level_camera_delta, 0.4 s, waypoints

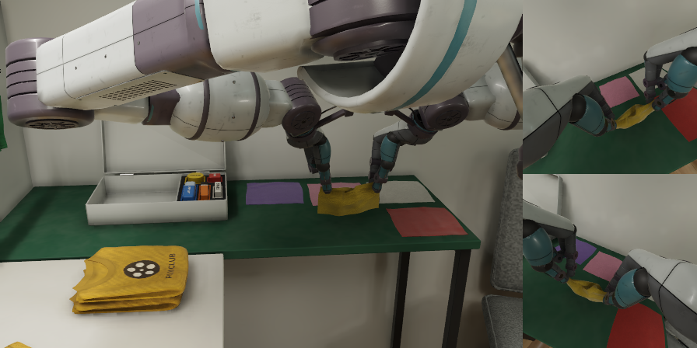R 260 419 1084, -27 96 -3, -12 0 99, 0, tips 21 46 155, 25 65 155, 9 55 85. L 144 419 1077, 28 96 1, 2 0 -100, 0, tips 21 -47 154, 25 -66 155, 9 -54 85. Base. Camera 519, 0 35 94, 100 1 0

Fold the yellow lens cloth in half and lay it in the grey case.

R500498502t501510497i501492498m500500500 L500498501t501494498i501507498m500500500 B500500500
